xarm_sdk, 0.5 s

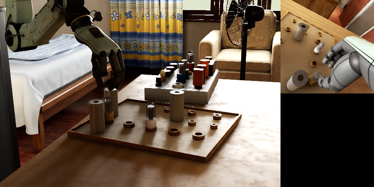R 470 -190 133, 0 1 -100, 90 -44 0, 37, tips 19 28 149, 31 84 150, 8 84 150, -13 48 79. Camera 911 -1252 433, -29 91 -28, 95 30 -2
arm.set_servo_cartesian([470.4, -190.2, 132.7, -179.9, -0.6, 64.0])
arm.set_gripper_position(275)
arm.move_thumb(19.1, 27.9, 149.0)
arm.move_index(31.1, 84.4, 149.8)
arm.move_middle(8.5, 84.0, 150.1)
arm.move_ring(-13.3, 48.2, 79.5)

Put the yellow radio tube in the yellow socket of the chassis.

arm.set_servo_cartesian([469.2, -191.9, 127.1, -180.0, -0.2, 64.1])
arm.move_thumb(19.2, 28.0, 149.0)
arm.move_index(31.1, 84.4, 149.9)
arm.move_middle(8.5, 84.0, 150.2)
arm.move_ring(-13.4, 48.7, 78.9)
